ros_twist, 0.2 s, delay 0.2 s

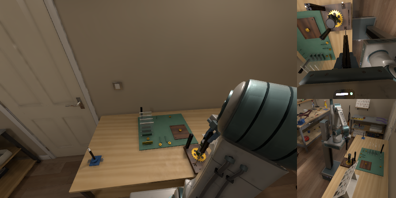R 310 -208 342, -1 27 -96, -100 -3 0, 20. Base. Camera 12 142 810, 83 -7 -55, -9 -100 0

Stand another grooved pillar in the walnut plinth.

twist: {linear: {x: -0.001, y: 0.000, z: -0.216}, angular: {x: 0.00, y: 0.00, z: 0.00}}
gripper: {position: 0.009}
cmd_vel: {linear: {x: 0.000, y: 0.000}, angular: {z: 0.00}}
